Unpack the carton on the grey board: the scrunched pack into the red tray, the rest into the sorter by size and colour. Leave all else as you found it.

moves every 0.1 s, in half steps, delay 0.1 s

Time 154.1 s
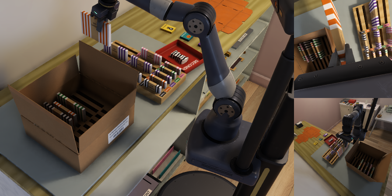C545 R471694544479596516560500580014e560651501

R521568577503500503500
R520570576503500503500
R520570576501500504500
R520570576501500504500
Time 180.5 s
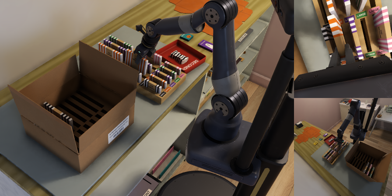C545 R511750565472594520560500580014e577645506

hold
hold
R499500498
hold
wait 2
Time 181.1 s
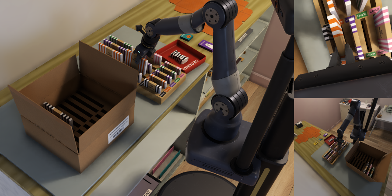C545 R511750565472594520560500580014e577645506

R504508499503500501500
R505516496
R503518497503500501500
R502516499
R506514498
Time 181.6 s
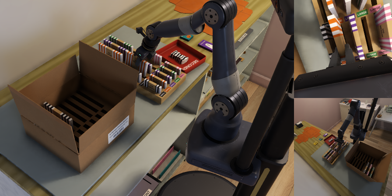C545 R511753565471593522560500580014e576646507

R509512495497500499500
R506512498495500493500
R499518503492500488500
R498528501492500490500
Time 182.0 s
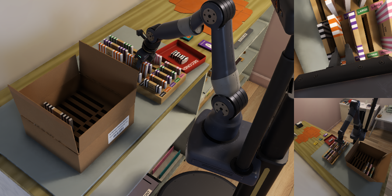C545 R512756564473594521560499580014e575646508

R498532501495500493500
R500528500497500497500
R500522500
R501512502
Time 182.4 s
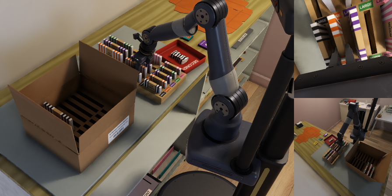C545 R511762565478596517560500580014e570649512

hold
hold
hold
R502500499500500500511
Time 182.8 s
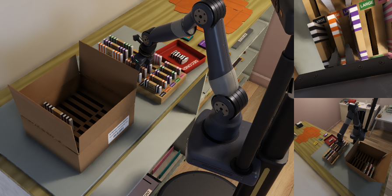C545 R511764565478596516560500580014e569650513

hold
hold
hold
R502484499
R500460500
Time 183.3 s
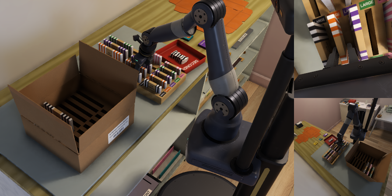C545 R511764565478596516560500580025e569650513

R497432497
R492410490
R481406477
R464412460
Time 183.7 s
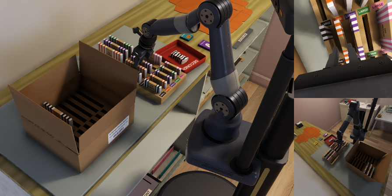C545 R510751564478596516560500580025e574646508

R452420449
R449424446
R447422445
R447422445
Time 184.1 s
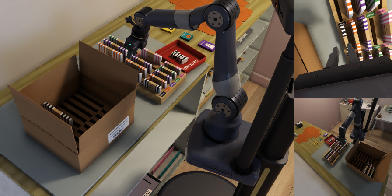C545 R501732554479596516560500580025e578644500

R449426446
R449426446
R447426445
R446430443
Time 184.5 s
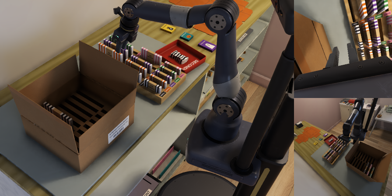C545 R489715542479596517560499580025e576643496

R442440438
R436454433
R432476428
R431502425
